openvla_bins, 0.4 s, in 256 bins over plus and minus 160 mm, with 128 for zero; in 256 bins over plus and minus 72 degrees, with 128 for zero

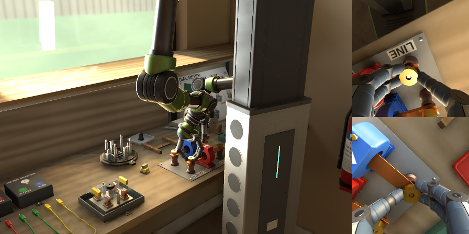R 124 97 1614, 1 92 39, -4 -39 92, 18, tips 0 -18 144, 12 15 146, -12 19 146. L 60 163 1429, 7 94 34, -97 15 -20, 18, tips 0 17 144, 12 -17 146, -12 -19 146. Base. Camera 702, -1 -94 -33

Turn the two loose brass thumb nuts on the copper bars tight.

127 128 129 129 207 156 5 128 128 128 128 128 128 128 128 128 128 128 130 129 207 156 7 128 128 128 128 128 128 128 128 128 128 128 128
